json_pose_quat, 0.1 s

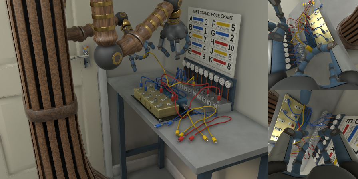R 526 0 1114, 24 30 -92, 94 -31 15, 51, tips 0 -36 179, 36 0 179, 0 35 179, -36 0 179. L 428 175 1051, 18 -69 -70, -97 -25 0, 0, tips 0 9 162, 115 0 177, 0 -9 162, -115 0 177. Camera -202 -1204 1485, 35 86 -38, 92 -39 -3
{"right": {"position": [0.526, 0.000, 1.114], "rotation": [0.048, -0.785, -0.587, -0.192], "gripper": 0.051, "thumb": [0.000, -0.036, 0.179], "index": [0.036, 0.000, 0.179], "middle": [0.000, 0.035, 0.179], "ring": [-0.036, 0.000, 0.179]}, "left": {"position": [0.428, 0.175, 1.051], "rotation": [0.236, 0.730, -0.565, 0.303], "gripper": 0.000, "thumb": [0.000, 0.009, 0.162], "index": [0.115, 0.000, 0.177], "middle": [0.000, -0.009, 0.162], "ring": [-0.115, 0.000, 0.177]}}

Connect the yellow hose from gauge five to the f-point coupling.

{"right": {"position": [0.511, 0.014, 1.125], "rotation": [0.076, -0.737, -0.634, -0.223]}, "left": {"thumb": [0.000, 0.002, 0.156], "middle": [0.001, 0.002, 0.153]}}
